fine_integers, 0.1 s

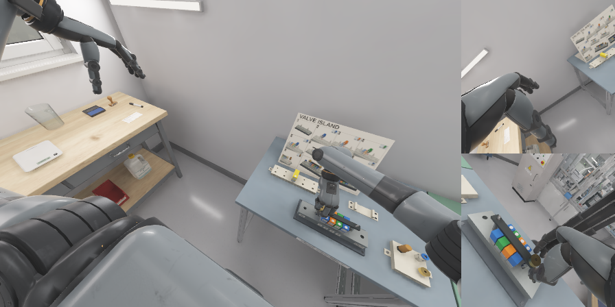R 540 -145 107, 0 1 -100, -96 -29 -1, 33, tips 16 22 123, 26 71 125, 6 72 125, -13 40 66. L 330 510 552, 0 0 -100, -100 0 0, 96, tips 17 13 122, 29 -106 123, 6 -107 125, -18 -107 121. Base. Camera 119 42 720, 58 35 -73, 51 -86 0
54044,-14456,10737,-25103,18686,89,3272,1647,2202,12323,2571,7095,12458,560,7152,12464,-1312,4031,6631,32982,50977,55246,22212,-22214,-1,9600,1685,1268,12194,2906,-10601,12348,560,-10693,12458,-1799,-10700,12100,0,0,0

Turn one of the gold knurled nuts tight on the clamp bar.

54130,-14570,10643,-25453,18330,-97,3309,1585,2226,12320,2557,7157,12390,560,7144,12467,-1319,4030,6592,32945,50896,55269,22212,-22216,3,9600,1685,1268,12194,2906,-10601,12348,560,-10693,12458,-1799,-10700,12100,-1,-4,-5
